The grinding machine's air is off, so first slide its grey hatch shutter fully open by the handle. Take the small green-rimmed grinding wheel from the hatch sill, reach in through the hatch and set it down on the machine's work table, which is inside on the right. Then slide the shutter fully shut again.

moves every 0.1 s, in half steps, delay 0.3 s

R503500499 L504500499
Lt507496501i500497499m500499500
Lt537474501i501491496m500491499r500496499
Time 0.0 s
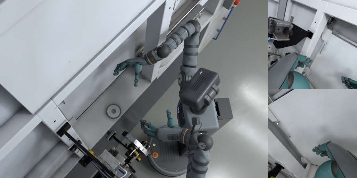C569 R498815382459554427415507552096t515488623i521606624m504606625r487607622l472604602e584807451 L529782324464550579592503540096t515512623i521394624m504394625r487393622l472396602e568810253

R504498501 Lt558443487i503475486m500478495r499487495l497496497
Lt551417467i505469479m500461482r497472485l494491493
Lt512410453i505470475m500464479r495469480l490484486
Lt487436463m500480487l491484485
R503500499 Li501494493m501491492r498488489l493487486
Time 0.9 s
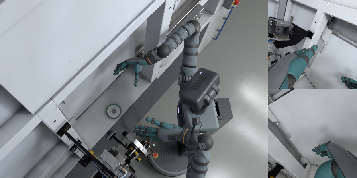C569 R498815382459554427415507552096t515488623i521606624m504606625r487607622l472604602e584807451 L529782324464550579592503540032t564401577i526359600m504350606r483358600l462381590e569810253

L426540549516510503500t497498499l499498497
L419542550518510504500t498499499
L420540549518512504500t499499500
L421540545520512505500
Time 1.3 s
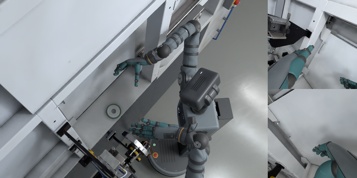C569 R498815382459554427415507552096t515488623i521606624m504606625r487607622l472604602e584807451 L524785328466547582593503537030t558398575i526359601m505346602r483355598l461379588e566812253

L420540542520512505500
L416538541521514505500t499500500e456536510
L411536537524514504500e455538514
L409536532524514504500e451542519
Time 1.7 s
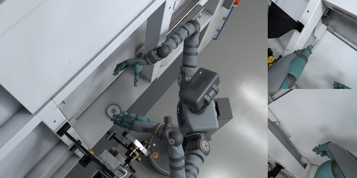C569 R498815382459555427415507552096t515488623i521606624m504606625r487607622l472604602e584807451 L506793339472535590596500529029t556396574i526359601m505346602r483355598l460379588e556820253

L404534526524514504500
L402530521526514505500
L402526515523512506500
L404522507518510504500
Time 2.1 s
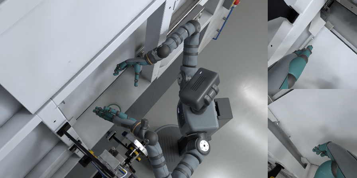C569 R498815382459554427415507552096t515488623i521606624m504606625r487607622l472604602e584807451 L486801348483519597598499518029t555396574i526359601m505346602r483355598l460379587e546828256

L411516499512504502500
L422510492506500502500
L450504491
L483500494
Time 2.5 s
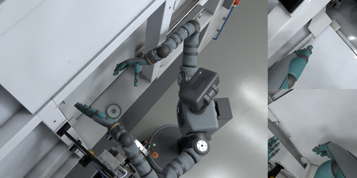C569 R498815382459555427415507552096t515488623i521606624m504606625r487607622l472604602e584807451 L465806353493503600600500507029t555396574i526359601m505346602r483355598l460379587e535838265

Ll500498497
hold
hold
hold
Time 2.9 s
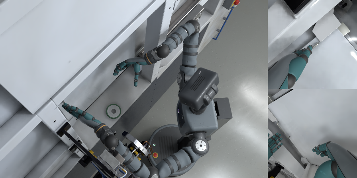C569 R498815383459554427415507552096t515488623i521606624m504606625r487607622l472604602e584807451 L453808352493500600600500507029t555396574i526359601m505346602r483355598l460379587e529842272

hold
L505500498
hold
hold
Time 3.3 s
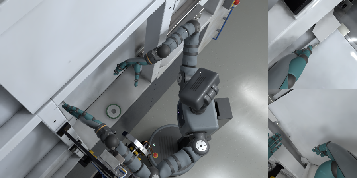C569 R498815383459554427415507552096t515488623i521606624m504606625r487607622l472604602e584807451 L453808352493500600600500507029t555396574i526359600m505346602r483355598l460379588e529842272

hold
R504494493 L500498500
R512470472504496508500 L487500508
R518446449508494513500 L474500514500502500500
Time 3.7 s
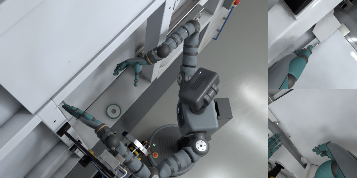C569 R498815383459554427415507552096t515488623i521606624m504606625r487607622l472604602e584807451 L454808352493500600600500507029t555396574i526359600m505346602r483355598l460379588e530842272

R523434438509492516500 L473500516500506500500
R525434439507490517500 L479498512500506500500
R528434444507488517500e491474471 L491498508500506500500
R531432447507486517500e484482480 L504498506502506501500
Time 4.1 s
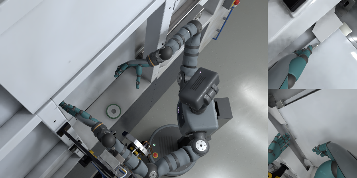C569 R500807375458555428413499550096t515488623i521606624m504606625r487607622l472604602e585802447 L449808354494500600600500506029t555396574i526359600m505346602r483355598l460379587e527842276

R537430454506486519500e489484482 L512500508502508501500
R542432459506484519500 L519498513500510500500
R548432466506482519500 L528498518500514500500
R552434471505482521500 L535500529500518500500i501500499
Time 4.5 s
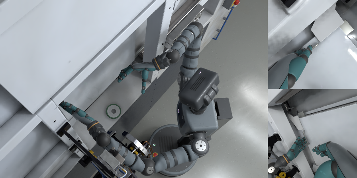C569 R505792363458553427410485541096t515488623i521606624m504606625r487607622l472604602e584796441 L447808356499500600600500501029t555396574i526359600m505346602r483355598l460379587e525843282

R562436479503482522500 L546498539498522499500i501503503
R570438486503480522500 L561498551497528501500i501504504r499504504
R577440499505480523500 L575498566497536501500i500504504r499506506
R581444505505482523500 L584496575498542499500i500505505m499505506r498507508
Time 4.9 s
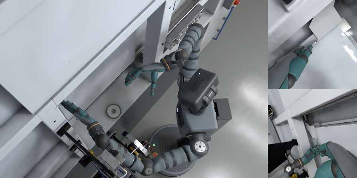C569 R515777354460551424409470528096t515488623i521606624m504606625r487607622l472604602e585794438 L450808357507499600600500493033t555396574i527353592m505344599r483351593l460379587e524844283

R585448506505482523500 L592496583498544499500i500506506m499506507r498505506
R582454507505482523500 L593498587498544499500i501507506m499507508r498506507
R580460513507482523500 L591500591497540501500r499507509
R581464517507482523500 L591500593497538501500i502507506
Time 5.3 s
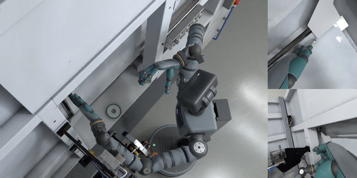C569 R530765351463548421412454513096t515488623i521606624m504606625r487607622l472604602e588795439 L460808364525499597597500475035t555396574i526352590m504342597r482350590l460378587e523845285

R582470520507482523500 L588500594498536499500i501509509m500509510r500508510
R583474522508482526500 L588502594498536499500i501507509m501510511r500509511
R586480527508484526500 L589502598497534501500m501510511r500509511
R589486531509486524500 L592502601497532501500i501507509m501509511r501510511
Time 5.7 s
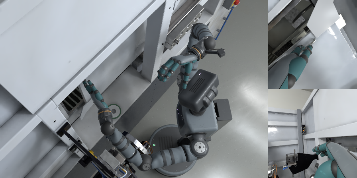C569 R548756353465546419421438499096t515488623i521606624m504606625r487607622l472604602e590797441 L476808377542499591591501458034t555396574i527353590m503343597r481350591l460378587e522847289

R589490535509486524500 L596502603498530499500m501508509r501511512
R588494539509486524500 L596502603498530499500i501506508m502508509r501511512
R586500538511486525500 L594500602498528499500i501506507
R586506538511488525500 L595500600497528501500i501504504r501510511e498484561
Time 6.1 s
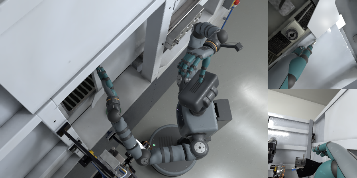C569 R567752357466545418436425485096t515488623i521606624m504606625r487607622l472604602e592801445 L490808392552500585585501448031t555396574i527356594m503346601r481353595l460378587e521847296

R586510538511488525500 L595500598497528501500i501504505m501505505e501472558
R586516540511488525500 L596502596500526500500m501504504r501509509e505468559
R581524541511490523500e499516510 L591502593500522500500m501503503e508468558
R581528541511490523500 L586500587497520501500i500504504m501502502r501508508l500498497e511470561
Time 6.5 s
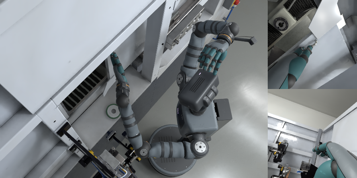C569 R585752364465545418453416474096t515488623i521606624m504606625r487607622l472604602e594804448 L504808409561500579579500439028t555396574i527358598m504349605r482356599l460378587e520843304

R577534539511492523500 L576500573497518501500i500503503r501508508l500498498e510480556
R572538536510492520500 L566502561500518500500m502501501l500499498e510494552
R545524522506494513500 L556502547500516500500i500502502m502500500e508500545
L546502537500514500500m502499500l499499499e507500541
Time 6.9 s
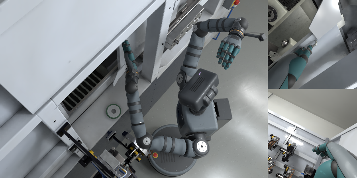C569 R602758372463546419471412463096t515488623i521606624m504606625r487607622l472604602e595808450 L518808425566500575575500434027t555396574i527358599m504350606r482357600l461378587e522833312

L541502529i499502502r501507507l499500500
L541502529i499502502m502498498r502507507l500500501
R507500515 L530504517m502499499r502507506e498512518
L521504505499514502500
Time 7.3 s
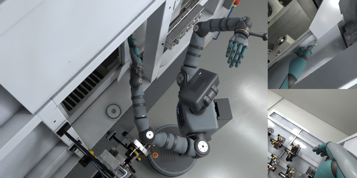C569 R609762375462546420479411459096t515488623i521606624m504606625r487607622l472604602e596811452 L523808431567499574574500433028t555396574i527358598m504350606r482356599l460376584e524828318

L518502502m502498497r502507506
Lm502498498
L520502505m502497496
Li499502503m502496496r502507507
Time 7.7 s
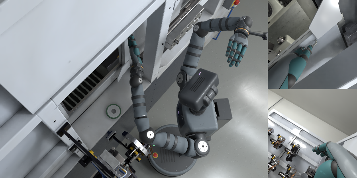C569 R610762376462546420479411459096t515488623i521606624m504606625r487607622l472604602e597811452 L523808431567500574574500433028t555396574i527357597m504350606r482357599l460377585e525826317

Lm502495494
Li499502502
R508500501 Lm501495494
R510500501 Lr501507508
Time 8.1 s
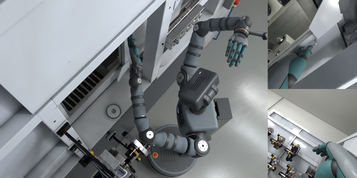C569 R609762376462546420479411459096t515488623i521606624m504606625r487607622l472604602e597811452 L523808430568500573573500432029t555396574i527357597m505349605r483356598l460377585e524827317

hold
Li499503504m501495494r501507508
Lm501495494r501507507
Li498503504
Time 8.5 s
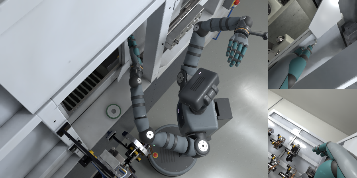C569 R610762376462546420479411459096t515488623i521606624m504606625r487607622l472604602e597811452 L523808430568500573573500432029t555396574i527356596m505349604r483355597l460377585e524828317

L515502499m501494493
L512502485500504500500
L510500463500502500500m501495494e497496459
L520500435500498500500m500496495
L526498412498496499500i501499499m499502503r499498498
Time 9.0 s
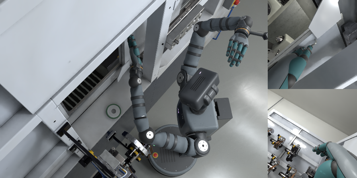C569 R610762376462546420479411459096t515488623i521606624m504606625r487607622l472604602e597811452 L524808430569500573573500431030t555396574i527356596m505347602r483355597l460377585e524828316

L529496398492498499500i501498497m499504505r499494495
L531494392488500498500r499494494
L535494393488500498500
L537496399488500498500
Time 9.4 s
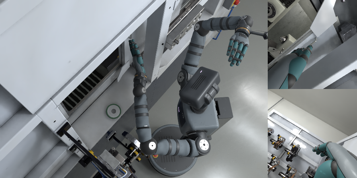C569 R610762376462546420479411459096t515488623i521606624m504606625r487607622l472604602e597810452 L528808415567501574574499433031t555396574i526358599m505343598r483360602l460377585e525824302

L539496399488500498500
L540496397490498499500e563494410
L538496395490496499500
L541496394490496499500
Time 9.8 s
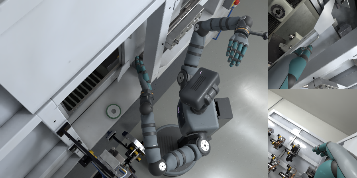C569 R610762376462546420479411459096t515488623i521606624m504606625r487607622l472604602e596811452 L534807393566506575575492435030t555396574i526357597m505347602r483355598l460377585e533818279

L543498394491496497500
L542500396492494497500
L543500399494494500500
L545500399494494500500e593544445
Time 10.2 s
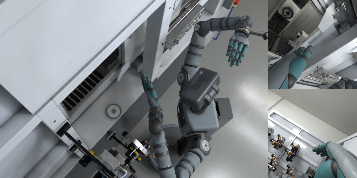C569 R610762376462546420479411459096t515488623i521606624m504606625r487607622l472604602e596811452 L542807370563511577578486438030t555396574i526357597m505347602r483355598l460377585e548819259

R503500499 L546502397492492497500
L538502414494492498500
L520502454
hold
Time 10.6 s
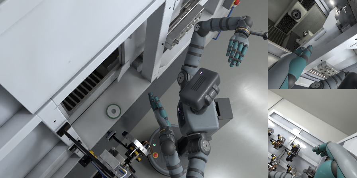C569 R610762376462546420479411459096t515488623i521606624m504606625r487607622l472604602e596811452 L551807348558514580581482444030t555396574i526357597m505347602r483355598l460377585e568828244

hold
hold
hold
L503500499
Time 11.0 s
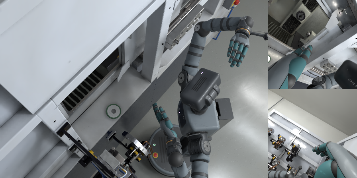C569 R611762376462546420479411459096t515488623i521606624m504606625r487607622l472604602e596811452 L555808339556515582582480447030t555396574i526357597m505347602r483355598l460377585e578835240

R503506499 L503504499
R503516499e500514500 L503516499e502516501
R502528501e501530498 L500530500e500530500
R500540500e501540498 L500540500e500540500
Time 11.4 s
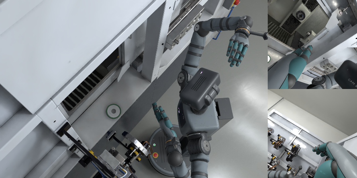C569 R610762376462546420479411459096t515488623i521606624m504606625r487607622l472604602e596811452 L555808339556515581582480447030t555396574i526357597m505347602r483355598l460377585e578835240

R500550500e499546504 L500548500e503546499
R500548500e499546504 L502548501e503546499
R502546501e499544502 L502546501e503544499
R502542501e500542500 L502544501e500542500
